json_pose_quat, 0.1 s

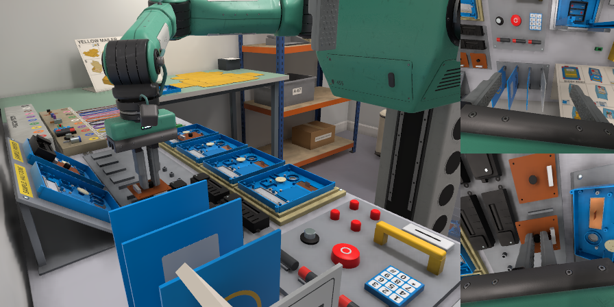R 640 -27 44, 0 0 -100, 99 12 0, 11. L 546 366 292, 0 0 -100, 0 100 0, 110. Camera 755 533 307, -42 -83 -37, -88 47 -5
{"right": {"position": [0.640, -0.027, 0.044], "rotation": [0.002, 0.664, 0.747, -0.001], "gripper": 0.011}, "left": {"position": [0.546, 0.366, 0.292], "rotation": [0.001, 0.000, -1.000, 0.000], "gripper": 0.110}}

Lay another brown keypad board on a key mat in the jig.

{"right": {"position": [0.610, -0.049, 0.057], "rotation": [0.001, 0.664, 0.748, -0.001], "gripper": 0.000}, "left": {"position": [0.545, 0.366, 0.293]}}
